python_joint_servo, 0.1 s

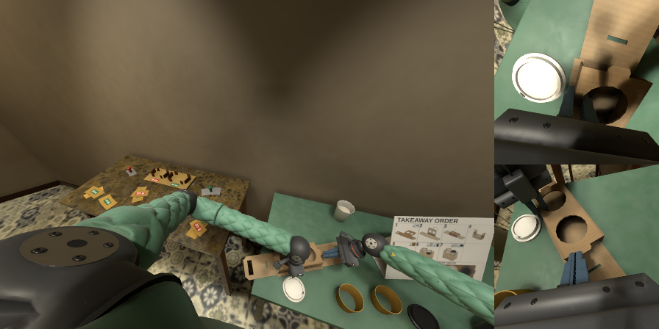R joints 56 50 -94 103 -78 44 -72, 603 -130 67, -18 63 -75, 96 29 1, 1. L joints 43 31 -89 114 43 -85 31, 485 2 24, 0 0 -100, 80 60 0, 12. Torso joints 925. Base. Camera 139 38 876, 69 37 -63, 47 -89 0
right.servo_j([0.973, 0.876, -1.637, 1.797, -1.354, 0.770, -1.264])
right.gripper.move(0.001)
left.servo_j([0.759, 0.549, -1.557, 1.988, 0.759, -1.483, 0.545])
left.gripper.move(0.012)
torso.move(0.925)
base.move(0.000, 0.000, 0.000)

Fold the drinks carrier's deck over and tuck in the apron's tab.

right.servo_j([1.041, 0.856, -1.720, 1.880, -1.582, 0.778, -1.008])
right.gripper.move(0.000)
left.servo_j([0.757, 0.547, -1.560, 1.982, 0.758, -1.481, 0.544])
left.gripper.move(0.006)
